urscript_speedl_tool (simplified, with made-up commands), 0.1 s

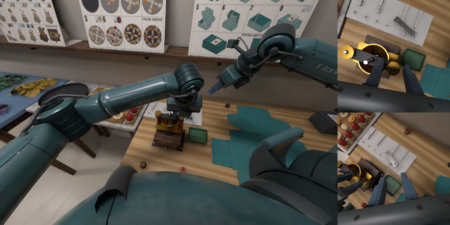R 185 255 380, -30 87 40, 80 0 60, 32. L 53 338 317, 3 94 33, 100 0 -8, 41. Base. Head -20 46. Camera 528, 0 72 70, 100 0 0

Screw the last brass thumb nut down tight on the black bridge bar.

right: speedl(in_tool([0.000, 0.000, 0.000, 0.00, 0.00, 0.00]), a=5)
right: rq_move(182)
left: speedl(in_tool([-0.005, 0.005, 0.002, -0.01, -0.59, 0.01]), a=5)
left: rq_move(159)
set_base([0.000, 0.000, 0.00])
set_head([0.00, 0.00])
